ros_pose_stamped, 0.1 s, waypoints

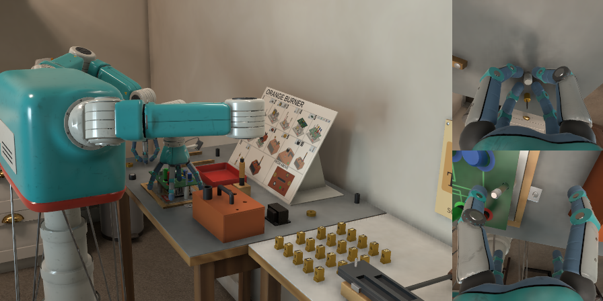R 293 -119 66, 1 0 -100, -58 -82 -1, 126, tips 0 -73 123, 73 0 123, 0 73 123, -72 0 124. L 379 293 20, 0 -1 -100, -43 -90 1, 21, tips 0 18 123, 18 0 123, 0 -17 123, -17 0 123. Base. Camera -359 -1467 638, 50 82 -30, 86 -52 0
right_pose: {position: {x: 0.2927, y: -0.1194, z: 0.0658}, orientation: {x: -0.953, y: 0.302, z: -0.003, w: 0.003}}
right_gripper: {position: 0.1261}
right_thumb: {thumb_x: 0.0000, thumb_y: -0.0730, thumb_z: 0.1231}
right_index: {index_x: 0.0726, index_y: 0.0000, index_z: 0.1231}
right_middle: {middle_x: 0.0000, middle_y: 0.0726, middle_z: 0.1233}
right_ring: {ring_x: -0.0723, ring_y: 0.0000, ring_z: 0.1235}
left_pose: {position: {x: 0.3792, y: 0.2933, z: 0.0203}, orientation: {x: 0.975, y: -0.221, z: 0.002, w: 0.004}}
left_gripper: {position: 0.0213}
left_thumb: {thumb_x: 0.0000, thumb_y: 0.0176, thumb_z: 0.1228}
left_index: {index_x: 0.0178, index_y: 0.0000, index_z: 0.1230}
left_middle: {middle_x: 0.0000, middle_y: -0.0171, middle_z: 0.1231}
left_ring: {ring_x: -0.0169, ring_y: 0.0000, ring_z: 0.1233}
base: {forward: 0.0000, left: 0.0000, turn_left: 0.000}

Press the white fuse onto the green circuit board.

right_pose: {position: {x: 0.2926, y: -0.1192, z: 0.0623}, orientation: {x: -0.953, y: 0.302, z: -0.003, w: 0.003}}
right_gripper: {position: 0.1256}
right_thumb: {thumb_x: 0.0000, thumb_y: -0.0727, thumb_z: 0.1238}
right_index: {index_x: 0.0730, index_y: 0.0000, index_z: 0.1228}
right_middle: {middle_x: 0.0000, middle_y: 0.0721, middle_z: 0.1232}
right_ring: {ring_x: -0.0723, ring_y: 0.0000, ring_z: 0.1236}
left_pose: {position: {x: 0.3790, y: 0.2932, z: 0.0192}, orientation: {x: 0.975, y: -0.222, z: 0.002, w: 0.004}}
left_gripper: {position: 0.0155}
left_thumb: {thumb_x: 0.0000, thumb_y: 0.0145, thumb_z: 0.1228}
left_index: {index_x: 0.0137, index_y: 0.0000, index_z: 0.1229}
left_middle: {middle_x: 0.0000, middle_y: -0.0130, middle_z: 0.1231}
left_ring: {ring_x: -0.0130, ring_y: 0.0000, ring_z: 0.1233}
base: {forward: 0.0000, left: -0.0001, turn_left: 0.001}
